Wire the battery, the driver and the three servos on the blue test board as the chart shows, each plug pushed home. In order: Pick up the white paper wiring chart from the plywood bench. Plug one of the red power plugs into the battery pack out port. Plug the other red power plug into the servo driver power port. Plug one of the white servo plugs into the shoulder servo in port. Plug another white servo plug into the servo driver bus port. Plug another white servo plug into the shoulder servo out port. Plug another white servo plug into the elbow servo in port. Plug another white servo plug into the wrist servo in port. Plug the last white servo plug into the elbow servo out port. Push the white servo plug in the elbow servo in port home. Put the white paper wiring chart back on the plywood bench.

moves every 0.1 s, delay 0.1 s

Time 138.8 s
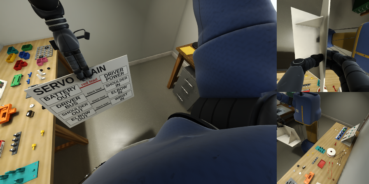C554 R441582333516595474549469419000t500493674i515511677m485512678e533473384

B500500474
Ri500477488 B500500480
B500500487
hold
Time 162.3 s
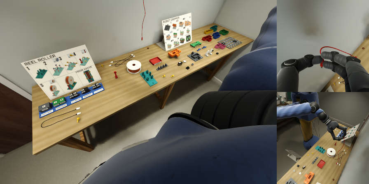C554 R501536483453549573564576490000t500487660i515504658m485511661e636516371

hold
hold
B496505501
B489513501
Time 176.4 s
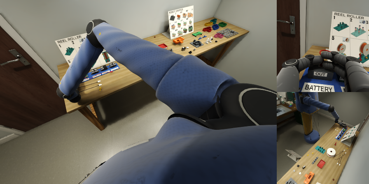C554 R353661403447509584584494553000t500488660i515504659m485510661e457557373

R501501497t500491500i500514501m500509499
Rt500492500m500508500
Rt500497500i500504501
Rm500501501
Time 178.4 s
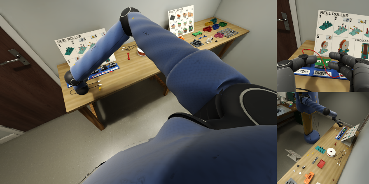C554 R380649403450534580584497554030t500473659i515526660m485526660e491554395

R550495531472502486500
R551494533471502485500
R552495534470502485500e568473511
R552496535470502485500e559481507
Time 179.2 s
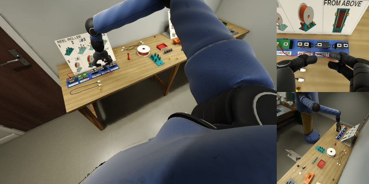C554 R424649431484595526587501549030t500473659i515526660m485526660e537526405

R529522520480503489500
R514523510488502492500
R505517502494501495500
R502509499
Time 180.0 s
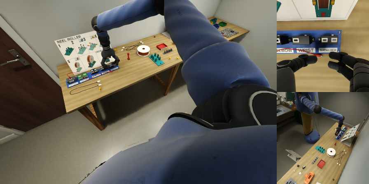C554 R436661438500600500589500546030t500473659i515526660m485526660e532534405

hold
hold
R499498499
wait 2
R498511497
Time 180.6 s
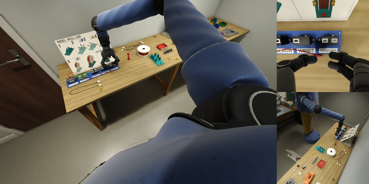C554 R435661438500600500589500546030t500473659i515526660m485526660e532534405

R497523495
R498527495
R500522497
R500514498
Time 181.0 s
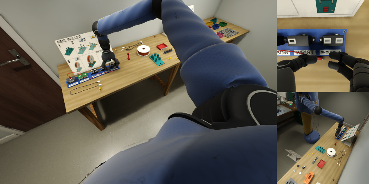C554 R435669437500600500589500546030t500473659i515526660m485526660e530539405

R500508498
R500503499
hold
R500500499
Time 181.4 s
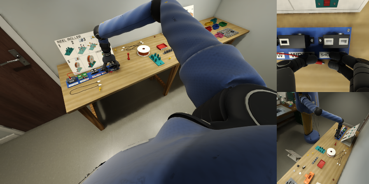C554 R435674437500600500589500546030t500473659i515526660m485526660e529542405

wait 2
R500499498
R501498497
R502497494
R504498492
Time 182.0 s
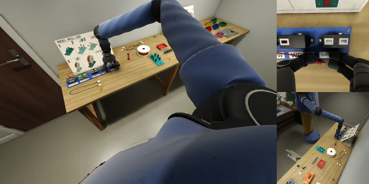C554 R435674437500600500589500546030t500473658i515526660m485526660e530542405

R505498489
R505498487
R505498487e503498500
R506499487
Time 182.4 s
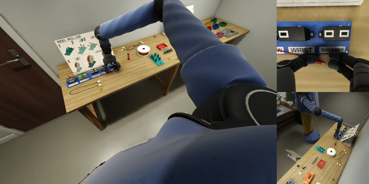C554 R437673433500600500589500546030t500473659i515526660m485526660e533541406

R506499486
R505499487
R505500488
R504500489
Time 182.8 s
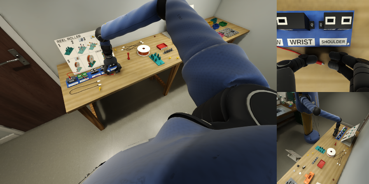C554 R440673428500600500589500546030t500473659i515526660m485526660e536539406

R503499492
R501498495
R500496498
R499494500t500505500i500496500m500495500
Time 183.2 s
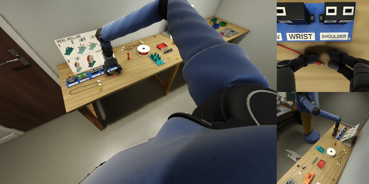C554 R441673425500600500589500546030t500473659i515526660m485526660e538539406

R499490500500498500500i500495500
R498486499500494500500t500503499i500499499m500499499
R498484497500481499500t500507497i500495498m500495498
R498485496500467498500t500500499i500498499m500498499
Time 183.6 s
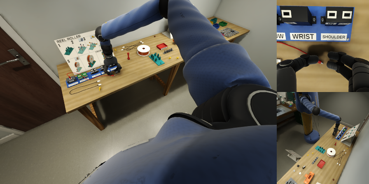C554 R441670425500600500587500549022t500477659i515522660m485522660e538537406

R496485495500460498500t500504498i500494499m500494498
R495485495500459499500t500497501i500501501m500501501
R495486494500459499500t500498501i500501501
R495488493500461498500t500498502e486480496
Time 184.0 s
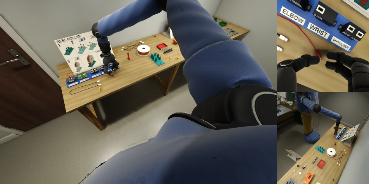C554 R439664424501600501548499587016t500480657i515519659m485518659e534528405

R495490494500470498500e485482496
R495493495500480499500e482476493
R496496495500485500500e470457485
R496494496500486500500e456442476
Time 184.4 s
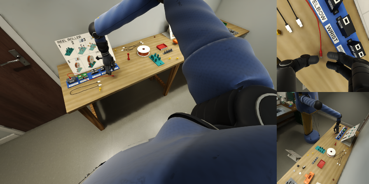C554 R437662422502600501504498600020t500478659i515520660m485521660e528519402

R498492496500487499500e457449475
R499493497500492499500e472469482
R500496498500497500500
hold
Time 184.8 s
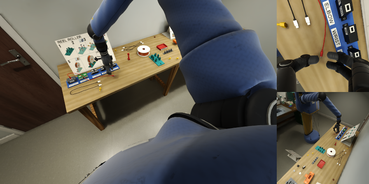C554 R437660421503600502487498599020t500478659i515520660m485521660e513498393

hold
R499499498
hold
hold
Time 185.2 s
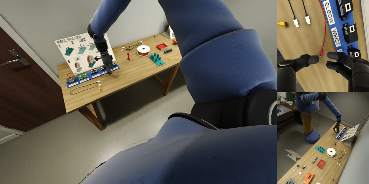C554 R437660420503600502486499599020t500478659i515520660m485521660e512497392

hold
R498514496
R496529494501501500500e495533511
R496533494
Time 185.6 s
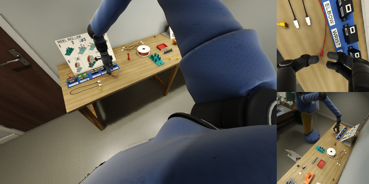C554 R436662420503600502486499599020t500478659i515520660m485521660e511499393

R498527497500501500500
R498517497
R499509498
R500503498
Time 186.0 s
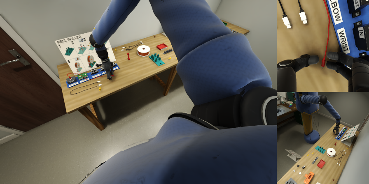C554 R435675418503600502487499599020t500478659i515520660m485521660e509510395

hold
R500499499
hold
hold
R500500499
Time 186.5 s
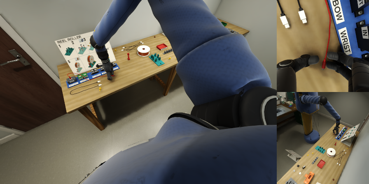C554 R435676418503600502487499599020t500478658i515520660m485521660e509511396

hold
R500501499
hold
Rt500499501
Ri500500501
hold
hold
R500501499
R500502499i500501501
R500503499
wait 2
R501501501t500500502
R503500502t500503501i500497501m500496500
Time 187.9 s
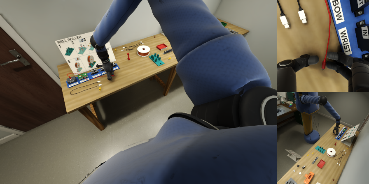C554 R435676419503600502487499599020t500478658i515520659m485521660e509512397

Rt500504501i500496501m500495500
R501500500t500504500i500495500m500495500
Rt500504500i500495500m500495500
Ri500495500m500495500
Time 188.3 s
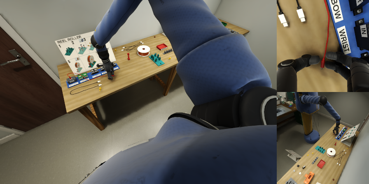C554 R436676419503600502487499599013t500481658i515516660m485517660e510511396

Rt500503500i500495500m500495500
Rt500503500i500496500m500495500
Rt500504500i500496500m500495500
Rt500499501i500496501m500500499
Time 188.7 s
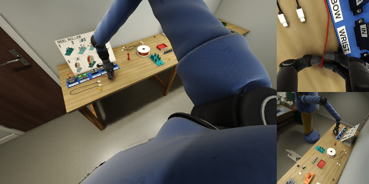C554 R436676419503600502487499599004t500485658i515511660m485511660e510511396

Ri500496500m500501499
R500500498t500498500i500495500
Ri500495500
Ri500495500
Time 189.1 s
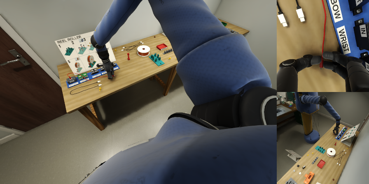C554 R436676419503600502487499599002t500484658i515507660m485512660e510511396

Rt500503500i500500499m500499500
Rt500504499i500500499m500497499
hold
Rt500503499
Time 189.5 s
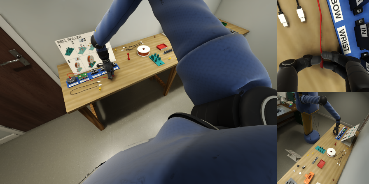C554 R436676419503600502487499599001t500485658i515505659m485512660e510511396

Rt500503499
hold
hold
R500499499
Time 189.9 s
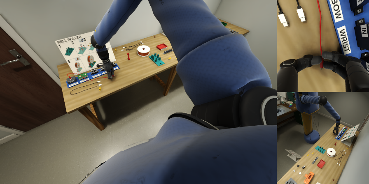C554 R436676419503600502487499599000t500486658i515506659m485511660e510511396

R500498499e496501499
R500493499i500498499
R499488499
R500485499
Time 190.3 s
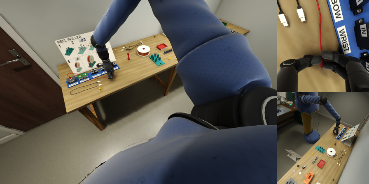C554 R436675419503600502487499599000t500486658i515506660m485511660e509510396

R500485498
R500487498
R499491499t500503499
hold
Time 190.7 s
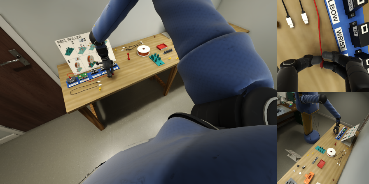C554 R436669419503600502487498599000t500486658i515506660m485511660e511506395

R499498499
R500498498m500497499
hold
hold
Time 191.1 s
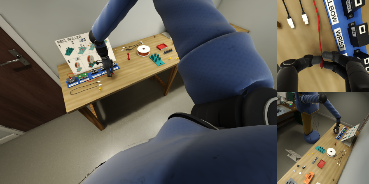C554 R436669419503600502487499599000t500486658i515506660m485511660e511505395

hold
R500489498503504502500e510501503
R500478498506510504500e525499506
R498467496511520509500e536494506
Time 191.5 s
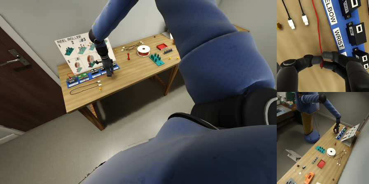C554 R436666419501600505492495600000t500486658i515506660m485511660e513505395

R493461493515529514500e546503510
R482462490516531517500e546526516
R473469489516530519500e529537515
R464481489515527521500
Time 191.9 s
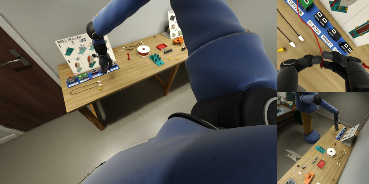C554 R430650417486595528535479591000t500486658i515506660m485511660e531507400

R457490486515524523500t500503498
R455496484515521524500t500504498i500497499m500497499
R456500483514518524500m500496499
R456501484514514524500t500505497i500496498m500496498
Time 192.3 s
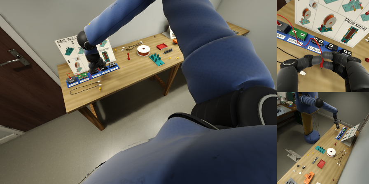C554 R413645413471579553571481568000t500486658i515506660m485511660e525515401

R456502484515511522500m500495498
R456503484516508521500t500506497i500496498
R455503485517505520500i500495498
R455505487518503519500t500507496m500494497
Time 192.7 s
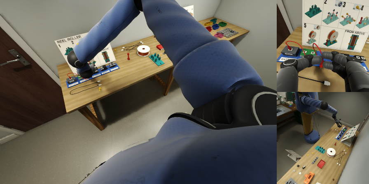C554 R394645407458555572584494553000t500487659i515505660m485510660e505527399

R455508490518501518500t500508496i500495497
R458514498519500516500i500495497m500493497e448538479
R463519506519500514500t500509495i500494496e444528473
R473519510515500511500m500492496
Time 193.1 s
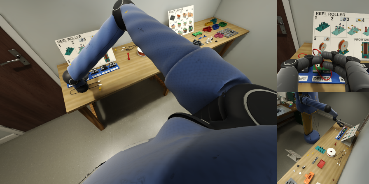C554 R375649406450524583586503551000t500487659i515504660m485510660e485545392

R485514511510499507500t500510494i500493496
R494510508506499504500m500491496
R497505505i500493496
R498503501t500511493i500492496m500490495
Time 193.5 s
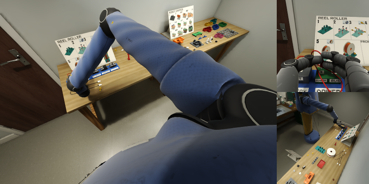C554 R370655411448508585585505552000t500487659i515504659m485510660e471550384

Rt500508495i500495497m500492496
Rt500507496i500496498m500494497
hold
hold
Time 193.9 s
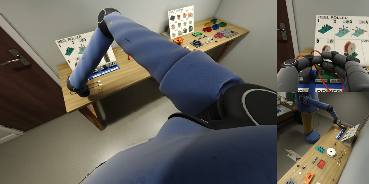C554 R369655411448508585585505552000t500487659i515504660m485510660e470550383

hold
hold
R501499498
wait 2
R500499499
hold
R500500498
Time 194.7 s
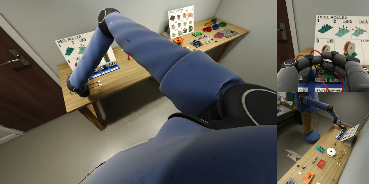C554 R369655411448508585585505552000t500487659i515504660m485510660e470550383

R499504499
R498508499
R498506499
R499502498
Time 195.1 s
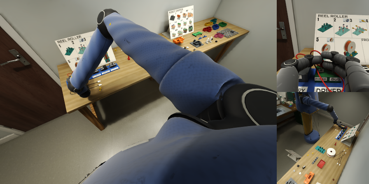C554 R369658412448508585585505552000t500487659i515504660m485510660e468551382

hold
hold
hold
hold
hold
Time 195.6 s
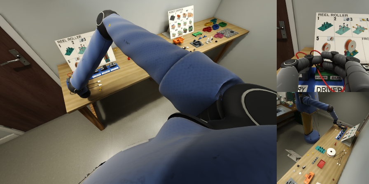C554 R369658412448508585585505552000t500487659i515504660m485510660e468552381

R499500499
R499501500
R500501500
R500500500
R499500500
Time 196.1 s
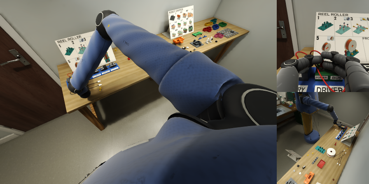C554 R369659412448508585585505552000t500487659i515504660m485510660e467552381

R499501499
R499501499
R500501499
R500501498m500493497
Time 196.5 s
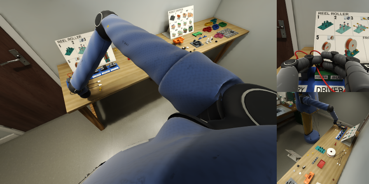C554 R368660413448508585585505552000t500487659i515503660m485510660e467552380

hold
R500501498t500508495i500495497
Rt500510494i500494496m500491496
Rt500511493i500493496m500490495
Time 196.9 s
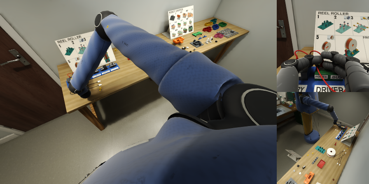C554 R368661413448508585585505552000t500487659i515503660m485510660e466552380

Rt500512492i500492495m500489494
Rt500513492i500491495m500488494
Rt500514491i500491494
hold
R500502498i500491494m500487493
R500504498
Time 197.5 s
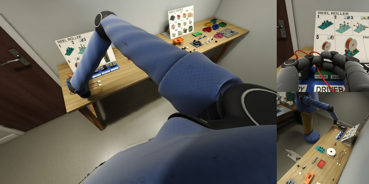C554 R368661413448508585585505552000t500488659i515503659m485510661e466552380

R500505498
R500506498
R500506498
hold
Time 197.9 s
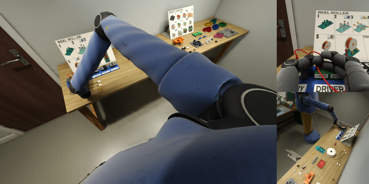C554 R368662413448508585585505552000t500488659i515503659m485510660e465553380

hold
hold
hold
R500505497
R500507497
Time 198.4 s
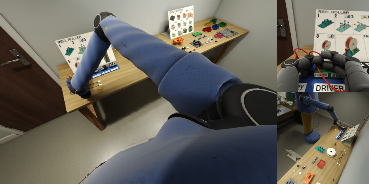C554 R368662413448508585585504552000t500488659i515503659m485510660e465553380

R500507497
R500507497
hold
hold
R500504497
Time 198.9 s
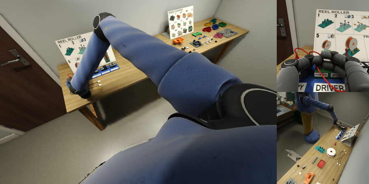C554 R368663413448508585585504552000t500488659i515503659m485510660e464553380

R500501498
Rt500509493i500497496m500492495
Rt500499497i500508499m500501498
Rt500493499i500515500m500508499
